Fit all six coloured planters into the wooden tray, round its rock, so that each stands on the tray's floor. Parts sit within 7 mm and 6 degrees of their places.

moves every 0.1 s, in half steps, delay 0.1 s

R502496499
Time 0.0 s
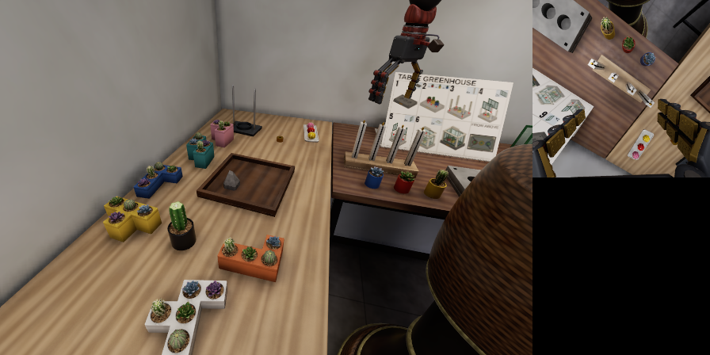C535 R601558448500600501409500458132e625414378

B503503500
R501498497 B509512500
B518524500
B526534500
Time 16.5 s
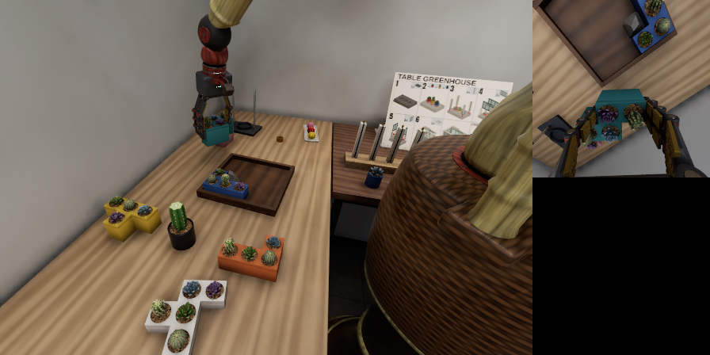C535 R463584435490598515416500446082e535444382

R586510455500560500500
R586516455499560498500
R586520455499560498500
R587522457499558498500
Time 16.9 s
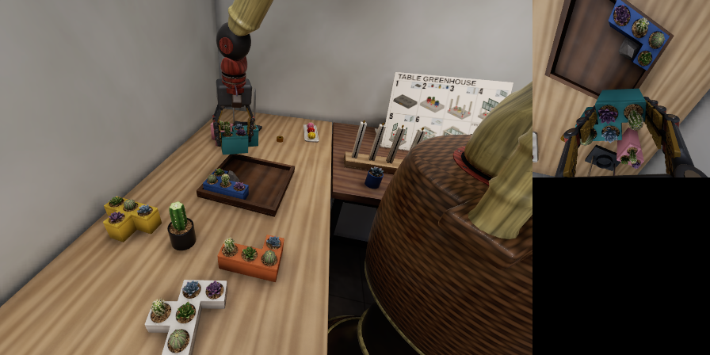C535 R478588427496598517402499481082e539440379

R583522458502558499500
R576520463502552499500
R563518467499544498500
R543514478499530498500
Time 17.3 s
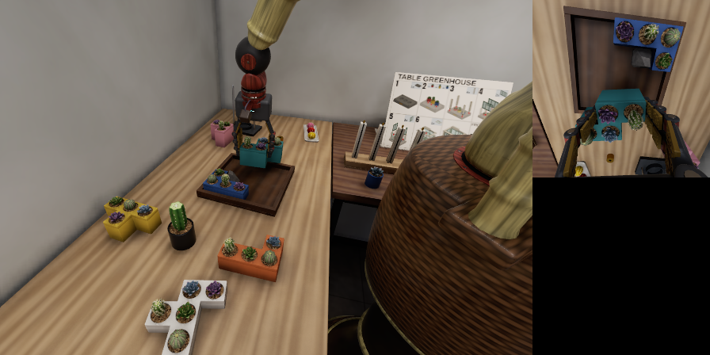C535 R494594419502598518402498520082e543439375

R525510488499516498500
R513504494500506500500
hold
R502492499501500497500
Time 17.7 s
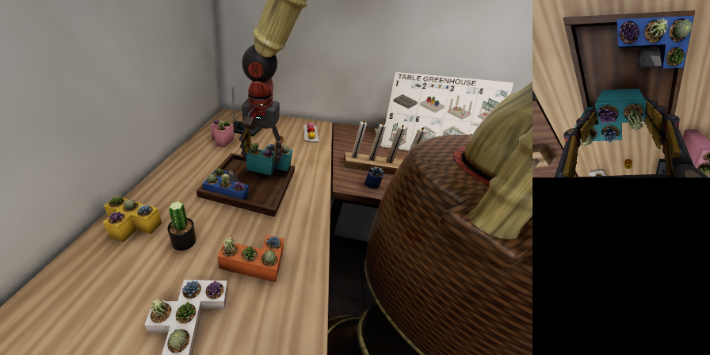C535 R498597416504599517405499531082e544440375

R504494499501500497500
hold
hold
R502496499
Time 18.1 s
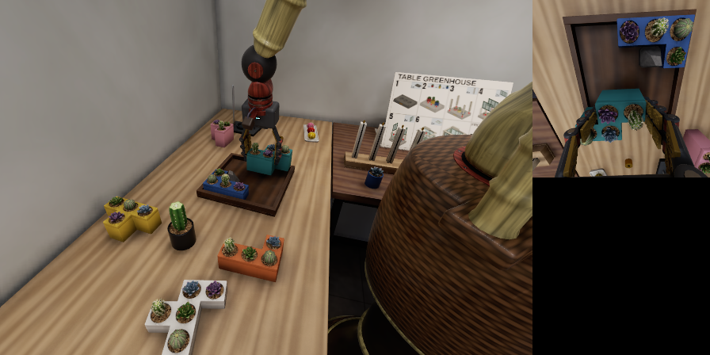C535 R499597416505598517405499531082e544440375

R502502499500500500500
R502510499
R502516499
R502516499500500500500
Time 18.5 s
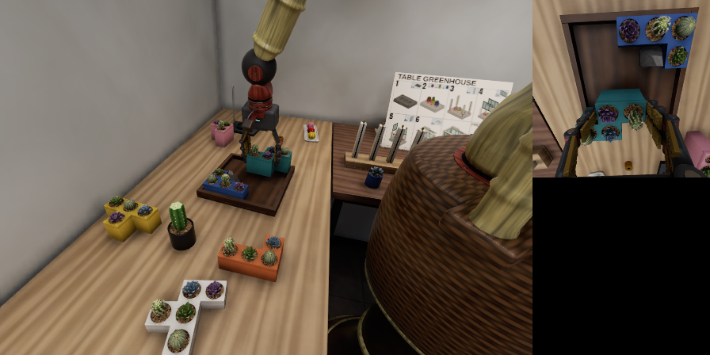C535 R498599416505598517405499531082e543441376

R502512499
R504506499
R504502499
hold
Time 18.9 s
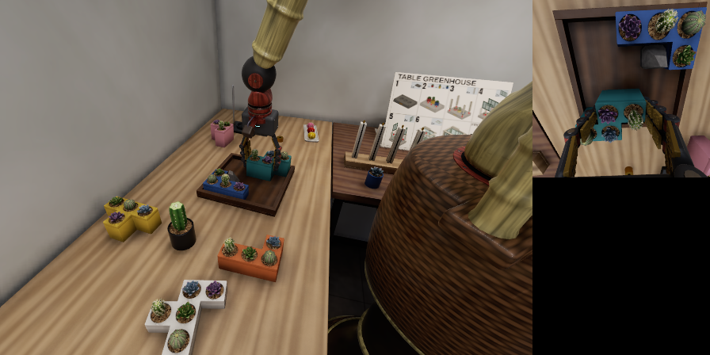C535 R498603417505599517405499531082e541444377

hold
hold
R502498499499500503510
R502498499499500503507
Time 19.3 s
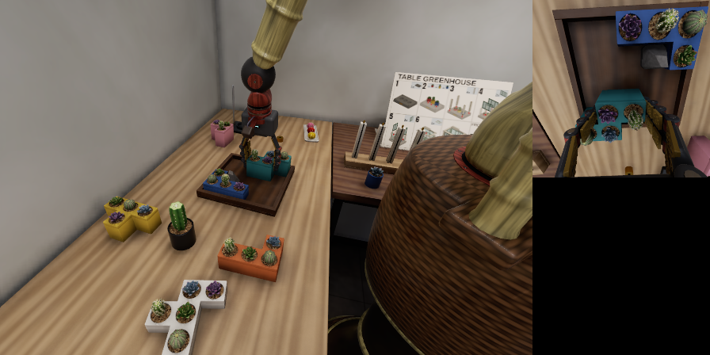C535 R498603417505598517405500531082e541444377

R502498499501500502500
hold
hold
hold
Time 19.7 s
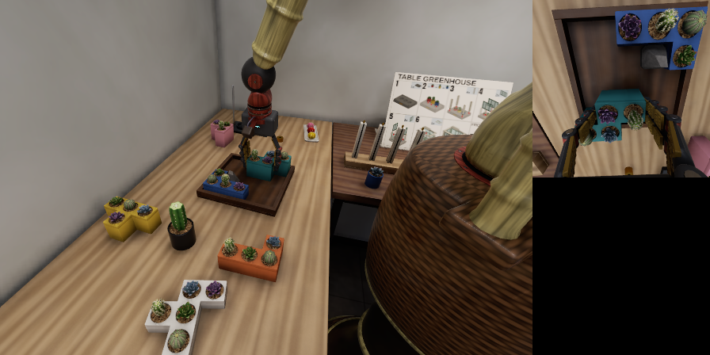C535 R498603417505598517405499531088e541445377

hold
hold
R504478499
R504460499
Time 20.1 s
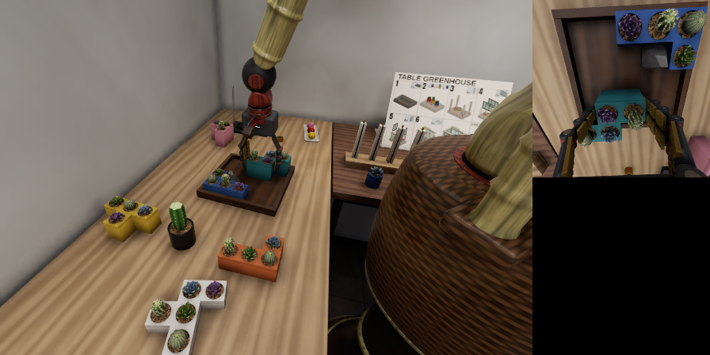C535 R498603417504598517405499531089e541445377

R502442499
R503440497
R502438499
R503442497499500498469
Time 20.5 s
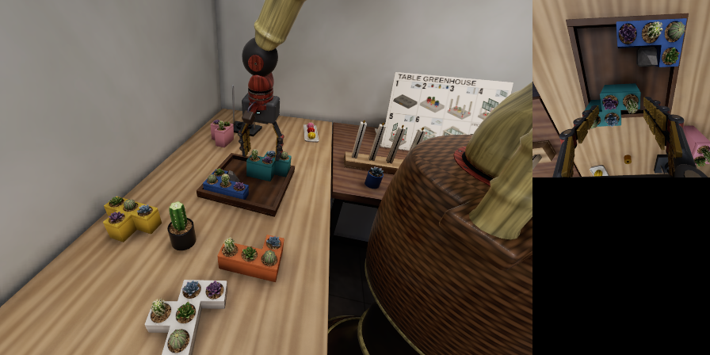C535 R498590416504598517405498531089e547436373

R501452491498496501500
R501466479498488501500
R503480453497474499500
R499486425496460499500
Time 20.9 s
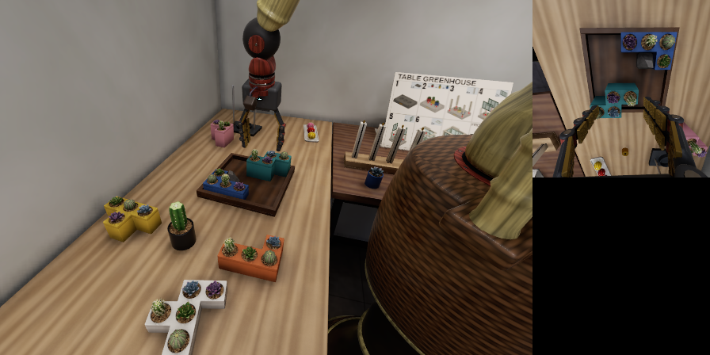C535 R498583412503599516402499522084e550430369

R499494399494446500500
R500498384494438500500
R502502377492434501500
R500506376491432499500
